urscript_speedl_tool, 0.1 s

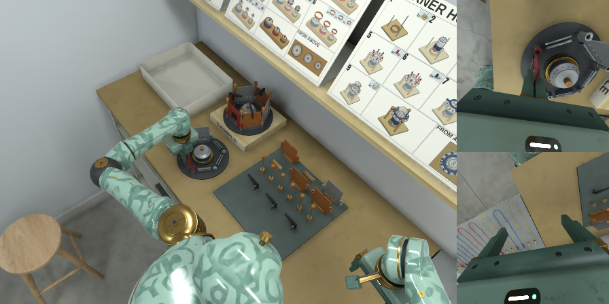R 313 846 224, 0 100 0, -45 0 90, 110. L -176 1104 785, 0 100 0, 80 0 60, 2. Base. Camera 1169, -1 81 59, 100 1 0

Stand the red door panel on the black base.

speedl(in_tool([0.000, 0.000, 0.000, 0.00, 0.00, 0.00]), a=5) # right
rq_move(0) # right
speedl(in_tool([0.000, 0.000, 0.000, 0.00, 0.00, 0.00]), a=5) # left
rq_move(209) # left
set_base([0.000, 0.000, 0.00])
